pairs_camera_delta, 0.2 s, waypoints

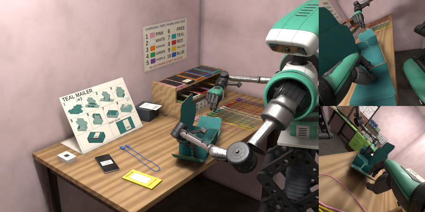R 301 16 2096, -24 97 0, -39 -10 -92, 23, tips 15 28 125, 24 66 125, 7 66 125, -10 40 66, -22 39 59. L 173 217 1795, 27 85 45, -21 51 -83, 0, tips 15 -39 124, 24 -51 126, 6 -53 125, -10 -43 56, -22 -41 51. Base. Camera 921, -2 -93 -38

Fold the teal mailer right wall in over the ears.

R: position x=-9 y=+37 z=+5 rotation rx=-4.5 ry=-2.1 rz=+0.0 grip=-10 thumb thumb_x=+0 thumb_y=+6 thumb_z=+0 index index_x=+0 index_y=-4 index_z=+0 middle middle_x=+0 middle_y=-3 middle_z=+0 ring ring_x=+0 ring_y=+1 ring_z=-1 little little_x=+1 little_y=+0 little_z=+0 | L: position x=+0 y=+10 z=+3 rotation rx=-1.1 ry=+0.5 rz=-1.2 thumb thumb_x=+1 thumb_y=-11 thumb_z=-4 index index_x=-2 index_y=+7 index_z=-3 middle middle_x=-1 middle_y=+4 middle_z=-2 ring ring_x=+0 ring_y=+1 ring_z=+0 little little_x=+0 little_y=+0 little_z=+1 | base forward=+0 left=+0 turn_left=+0.0
